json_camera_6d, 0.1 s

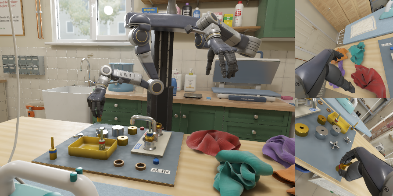R -250 85 1048, -3 98 19, -22 17 -96, 15, tips 15 32 124, 23 62 125, 5 61 126, -10 41 57, -21 41 52. L 265 -95 779, -3 98 19, -28 -19 94, 96, tips 15 12 123, 21 -106 124, 4 -106 125, -13 -107 122, -28 -104 102. Base. Camera 352, 3 -98 -18
{"right": {"position": [-0.250, 0.085, 1.048], "rotation": [0.975, 0.070, -0.213, -0.222, 0.174, -0.959], "gripper": 0.015, "thumb": [0.015, 0.032, 0.124], "index": [0.023, 0.062, 0.125], "middle": [0.005, 0.061, 0.126], "ring": [-0.010, 0.041, 0.057], "little": [-0.021, 0.041, 0.052]}, "left": {"position": [0.265, -0.095, 0.779], "rotation": [-0.959, 0.029, -0.280, -0.281, -0.185, 0.942], "gripper": 0.096, "thumb": [0.015, 0.012, 0.123], "index": [0.021, -0.106, 0.124], "middle": [0.004, -0.106, 0.125], "ring": [-0.013, -0.107, 0.122], "little": [-0.028, -0.104, 0.102]}, "base": [0.000, 0.000, 0.000]}

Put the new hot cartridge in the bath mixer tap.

{"right": {"position": [-0.220, 0.072, 1.032], "rotation": [0.997, 0.042, -0.060, -0.067, 0.184, -0.981], "gripper": 0.000, "thumb": [0.016, 0.048, 0.119], "index": [0.022, 0.053, 0.123], "middle": [0.005, 0.053, 0.122], "ring": [-0.011, 0.042, 0.056], "little": [-0.021, 0.041, 0.052]}, "left": {"position": [0.266, -0.095, 0.779], "rotation": [-0.959, 0.029, -0.280, -0.281, -0.186, 0.942], "gripper": 0.096, "thumb": [0.015, 0.012, 0.123], "index": [0.021, -0.106, 0.124], "middle": [0.004, -0.106, 0.125], "ring": [-0.013, -0.107, 0.122], "little": [-0.028, -0.104, 0.102]}, "base": [0.000, 0.000, 0.000]}
